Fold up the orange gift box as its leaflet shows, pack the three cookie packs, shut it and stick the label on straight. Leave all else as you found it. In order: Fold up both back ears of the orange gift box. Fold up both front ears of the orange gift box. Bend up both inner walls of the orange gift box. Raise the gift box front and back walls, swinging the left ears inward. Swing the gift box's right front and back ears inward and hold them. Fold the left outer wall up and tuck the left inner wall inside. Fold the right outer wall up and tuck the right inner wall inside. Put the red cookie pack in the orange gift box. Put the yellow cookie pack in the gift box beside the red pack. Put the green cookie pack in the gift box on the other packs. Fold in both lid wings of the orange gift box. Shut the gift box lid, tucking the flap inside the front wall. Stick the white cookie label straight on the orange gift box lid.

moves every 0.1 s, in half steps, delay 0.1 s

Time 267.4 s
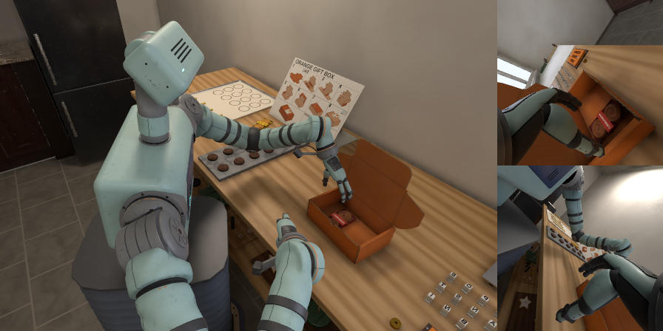C537 R516655372500593537501463593071t513497605i517581606m503581605e486633270 L560661426513599507449501586072t513503605i518419605m503419605e498653487

L462498603503492500500e440502562
L462500603503492500500e436500562
L462500603502492501500e432496556
L465500602502492501500e431494552
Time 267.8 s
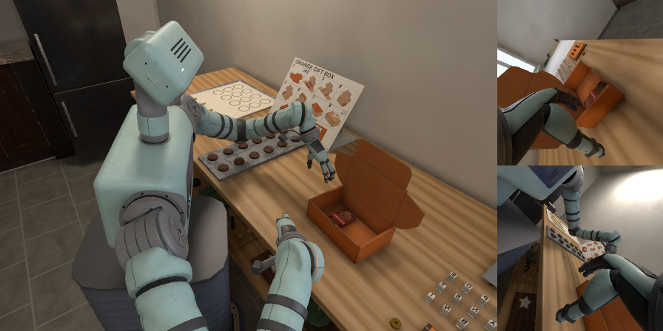C537 R516655372500593537501463593071t513497605i517581606m503581605e486633270 L552660448514599509444500583072t513503605i518419605m503419605e485653502

L464500604501492498500e428494545
L462502603501492498500e428496540
L462502603503492500500e431494532
L465502602503492500500e435494527
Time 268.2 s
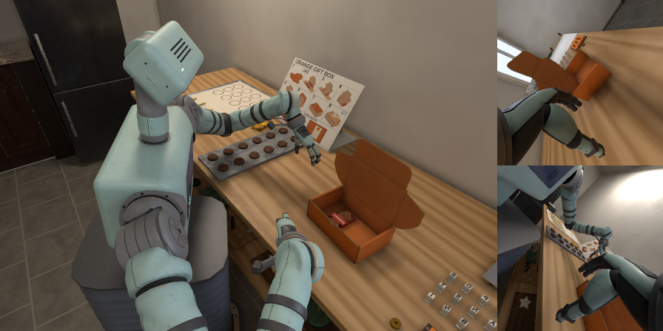C537 R516655372500593537501463593071t513497605i517581606m503581605e486633270 L545660470514599510439501579072t513503605i518419605m503419605e469653512

L465502602503492500500e437494522
L463504601503492500500e442496515
L463504601503492500500e446496511
L463506601503492500500e453496508
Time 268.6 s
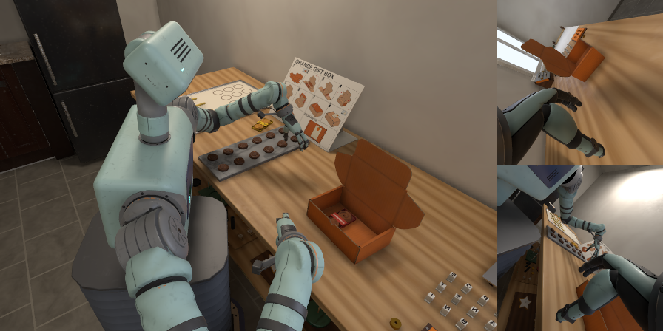C537 R516655372500593537501463593071t513497605i517581606m503581605e486633270 L537661493514598512435500576072t513503605i518419605m503419605e455652517

L462506603504492498500e457496506
L464504604504492498500e465496505
L465504602503492500500e472494503
L463506601503490500500e478492505
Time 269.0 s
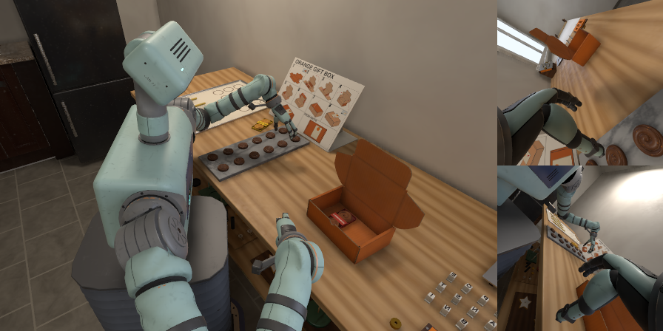C537 R516655372500593537501463593071t513497605i517581606m503581605e486633270 L530662515515598514431500572072t513503605i518419605m503419605e445651519

L463508601503490500500e483492505
L463508601503492500500e491492505
L462508603504492498500e496490505
L463510601504492498500e502488507
